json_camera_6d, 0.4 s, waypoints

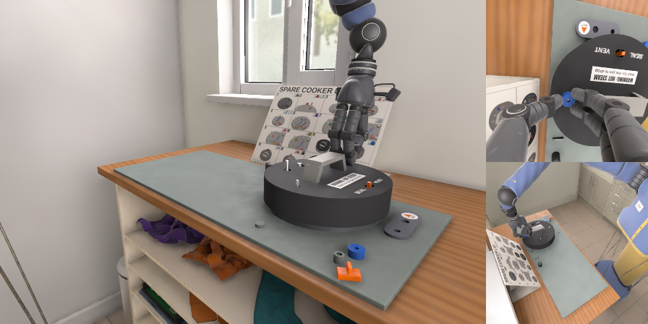R 245 -17 698, -10 98 16, -68 5 -73, 13, tips 0 -19 176, 15 17 177, -15 17 178. Base. Camera 278, -1 -96 -27
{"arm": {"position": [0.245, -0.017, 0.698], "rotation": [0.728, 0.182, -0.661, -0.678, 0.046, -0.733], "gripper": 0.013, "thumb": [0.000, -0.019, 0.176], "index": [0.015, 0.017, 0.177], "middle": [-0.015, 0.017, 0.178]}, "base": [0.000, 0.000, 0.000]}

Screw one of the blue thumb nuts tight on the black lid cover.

{"arm": {"position": [0.246, -0.015, 0.695], "rotation": [0.011, 0.272, -0.962, -0.990, -0.133, -0.048], "gripper": 0.000, "thumb": [0.000, -0.012, 0.174], "index": [0.015, 0.011, 0.176], "middle": [-0.015, 0.010, 0.175]}, "base": [0.000, 0.000, 0.000]}
